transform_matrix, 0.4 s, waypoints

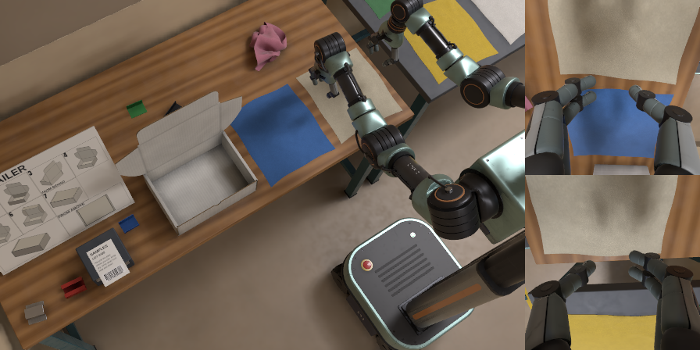R 638 -112 913, 0 11 -99, 100 1 0, 43, tips 0 -31 145, 12 30 147, -12 30 147. L 637 114 913, 0 -11 -99, -100 0 0, 43, tips 0 31 146, 12 -29 146, -12 -29 146. Base. Camera 8 862 2476, 28 -25 -93, -54 -84 6
right matrix: -0.006 1.000 0.000 0.638 0.994 0.006 0.108 -0.112 0.108 0.000 -0.994 0.913; gripper: 0.043; thumb: 0.000 -0.031 0.145; index: 0.012 0.030 0.147; middle: -0.012 0.030 0.147
left matrix: 0.005 -1.000 0.001 0.637 -0.994 -0.005 -0.105 0.114 0.105 0.000 -0.994 0.913; gripper: 0.043; thumb: 0.000 0.031 0.146; index: 0.012 -0.029 0.146; middle: -0.012 -0.029 0.146
base: 0.000 0.000 0.000

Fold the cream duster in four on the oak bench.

right matrix: 0.030 1.000 0.001 0.612 0.999 -0.030 0.019 -0.108 0.019 0.000 -1.000 0.818; gripper: 0.044; thumb: 0.000 -0.031 0.146
left matrix: -0.034 -0.999 -0.003 0.620 -0.999 0.034 -0.015 0.104 0.015 0.002 -1.000 0.817; index: 0.012 -0.030 0.147; middle: -0.012 -0.030 0.147
